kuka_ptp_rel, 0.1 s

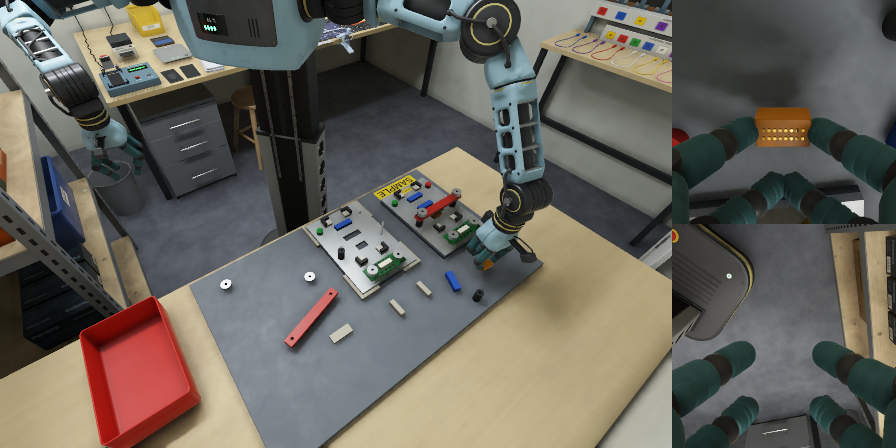R joints 64 72 -89 130 71 -82 113, 324 -255 193, -7 -6 -100, 61 -79 0, 31, tips 19 -23 131, 19 24 131, -19 24 131, -19 -23 131. L joints 65 83 -124 63 -56 44 -85, 250 632 52, -7 -6 -100, 67 -74 0, 24, tips 19 20 130, 19 -21 131, -19 -5 130, -19 5 130. Torso joints 868. Base. Camera 810 428 716, -64 -19 -75, -27 96 -1

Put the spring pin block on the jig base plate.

R: PTP_REL {A1 0.01, A2 -0.07, A3 0.01, A4 -0.10, A5 0.04, A6 -0.02, A7 -0.04}
R: GRIP(31.0)
L: PTP_REL {A1 0.62, A2 2.84, A3 1.64, A4 7.42, A5 -5.86, A6 0.71, A7 7.42}
L: GRIP(9.8)
